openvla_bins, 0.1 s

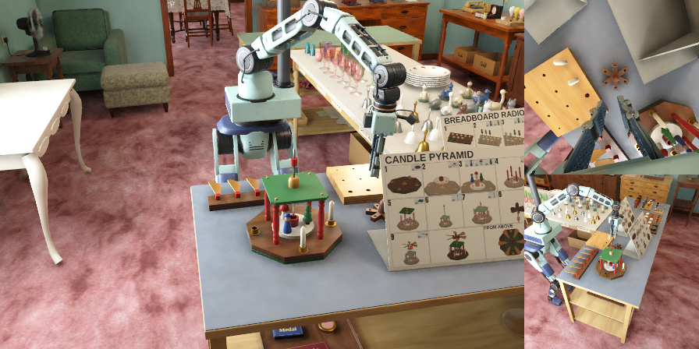R 335 -22 1448, -4 89 46, -10 45 -89, 28. Base. Camera 794, -2 -89 -45

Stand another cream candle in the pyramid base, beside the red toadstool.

142 124 138 128 131 128 52 128 128 128
